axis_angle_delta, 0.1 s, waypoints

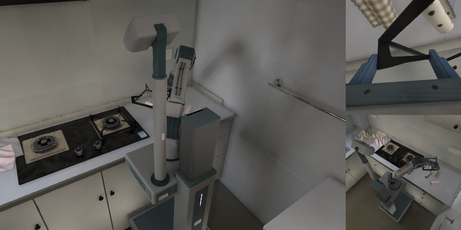R 615 -327 136, 58 -7 -81, 19 98 6, 86. Base. Camera -724 539 996, 68 -47 -56, -56 -83 2

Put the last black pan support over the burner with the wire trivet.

position: 0.8 8.1 0.1; rotation: 0.14 -0.06 0.99 10.3; gripper: 7.5
base: 0.0 0.0 0.0
